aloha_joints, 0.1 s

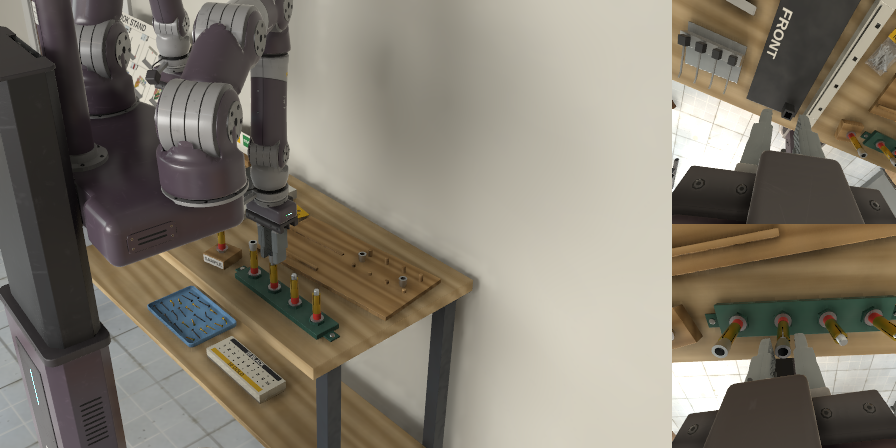R joints -39 61 15 112 0 -9 27, 290 0 852, 0 0 -100, 21 -98 0, 24. L joints 42 25 39 97 0 19 -22, 320 421 982, 0 0 -100, 34 -94 0, 27. Torso joints 844. Base. Camera -435 -1180 1749, 51 69 -52, 80 -60 0
[0.729, 0.439, 0.672, 1.696, -0.004, 0.336, -0.379, 0.29, -0.688, 1.064, 0.266, 1.961, 0.008, -0.153, 0.471, 0.26, 0.844, 0.000, 0.000, 0.000]

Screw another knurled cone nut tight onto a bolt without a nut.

[0.729, 0.439, 0.672, 1.696, -0.004, 0.336, -0.379, 0.29, -0.690, 1.058, 0.275, 1.955, -0.001, -0.150, 0.011, 0.26, 0.844, 0.000, 0.000, 0.000]
